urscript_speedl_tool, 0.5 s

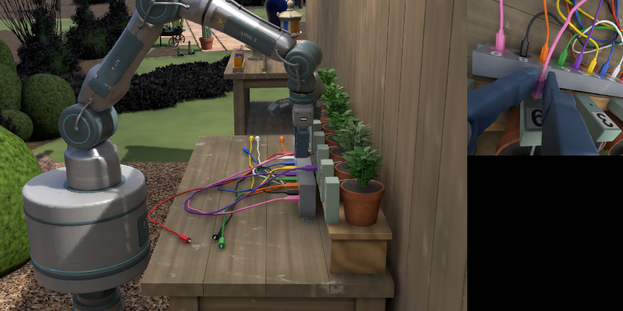R 159 470 1443, 1 97 22, 5 -22 97, 12. Base. Camera 610, -1 31 95, 100 3 0

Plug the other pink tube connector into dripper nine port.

speedl(in_tool([-0.033, 0.000, -0.001, 0.00, 0.00, 0.00]), a=5)
rq_move(254)
set_base([-0.001, 0.000, -0.001])
